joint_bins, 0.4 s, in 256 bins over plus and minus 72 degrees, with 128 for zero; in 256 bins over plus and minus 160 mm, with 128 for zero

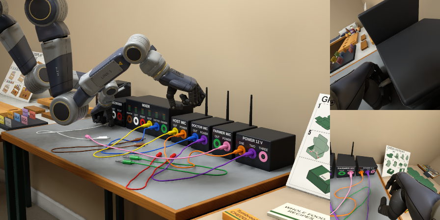R joints 48 14 16 111 20 -84 -12, 360 -522 210, 24 5 -97, 71 -69 14, 12, tips 17 28 106, 17 66 107, 7 43 74, -10 40 66, -22 39 59. L joints -38 36 49 50 -67 -69 105, 562 208 -3, 22 -1 -98, -4 -100 0, 12, tips 17 -28 107, 18 -66 108, 6 -44 74, -10 -40 66, -21 -39 59. Torso joints 681. Base. Camera -623 -1589 504, 63 75 -20, 77 -64 0

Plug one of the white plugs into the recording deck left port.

128 128 128 128 128 128 128 33 128 128 128 128 128 128 128 128 128 128 128 128 128 128 128 128 128 128 128 128 128 128 8 128 126 128 128 133 128 128 128 128 128 128 128 128 128 128 128 128 128 128
